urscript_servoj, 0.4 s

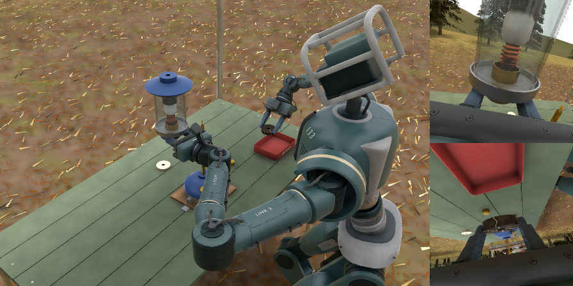R joints 79 101 -99 107 -46 57 -84, 343 -386 133, 24 66 -72, -94 35 1, 57. L joints 89 57 -92 132 -5 -50 -87, 522 107 362, 91 -42 0, -42 -91 0, 46. Torso joints 324. Base. Camera 16 1013 1015, 31 -77 -56, -93 -37 0
servoj([1.3800, 1.7622, -1.7302, 1.8745, -0.8098, 1.0029, -1.4746]) # right
rq_move(123) # right
servoj([1.5458, 0.9966, -1.6120, 2.3016, -0.0851, -0.8724, -1.5245]) # left
rq_move(148) # left
set_torso([0.324])
set_base([0.000, 0.000, 0.0000])

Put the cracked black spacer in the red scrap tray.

servoj([1.3452, 1.7582, -1.8396, 1.7276, -0.7287, 1.0037, -1.7059]) # right
rq_move(145) # right
servoj([1.5559, 0.9976, -1.6073, 2.3046, -0.0733, -0.8740, -1.5292]) # left
rq_move(171) # left
set_torso([0.321])
set_base([0.000, 0.000, 0.0001])
